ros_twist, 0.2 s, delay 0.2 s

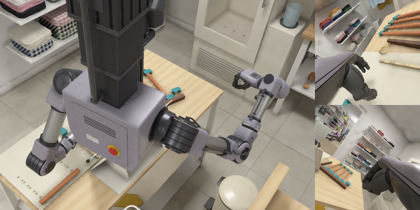R 602 -249 1142, 17 47 -87, 30 81 50, 0, tips 15 41 124, 21 51 125, 5 49 125, -12 41 60, -27 39 55. L 251 357 881, 2 1 -100, -72 -69 -2, 58, tips 15 -10 124, 24 -83 126, 5 -83 125, -11 -40 66, -27 -38 59. Base. Camera -624 -467 2231, 61 31 -73, 50 -87 5

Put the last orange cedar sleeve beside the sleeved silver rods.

right_twist: {linear: {x: 0.000, y: 0.000, z: 0.000}, angular: {x: 0.00, y: 0.00, z: 0.00}}
right_gripper: {position: 0.000}
right_thumb: {thumb_x: 0.000, thumb_y: 0.000, thumb_z: 0.000}
right_index: {index_x: 0.000, index_y: 0.000, index_z: 0.000}
right_middle: {middle_x: 0.000, middle_y: 0.000, middle_z: 0.000}
right_ring: {ring_x: 0.000, ring_y: 0.000, ring_z: 0.000}
right_little: {little_x: 0.000, little_y: 0.000, little_z: 0.000}
left_twist: {linear: {x: 0.000, y: 0.000, z: 0.000}, angular: {x: 0.00, y: 0.00, z: 0.00}}
left_gripper: {position: 0.058}
left_thumb: {thumb_x: 0.000, thumb_y: 0.000, thumb_z: 0.000}
left_index: {index_x: 0.000, index_y: 0.000, index_z: 0.000}
left_middle: {middle_x: 0.000, middle_y: 0.000, middle_z: 0.000}
left_ring: {ring_x: 0.000, ring_y: 0.000, ring_z: 0.000}
left_little: {little_x: 0.000, little_y: 0.000, little_z: 0.000}
cmd_vel: {linear: {x: -0.163, y: -0.140}, angular: {z: 0.56}}
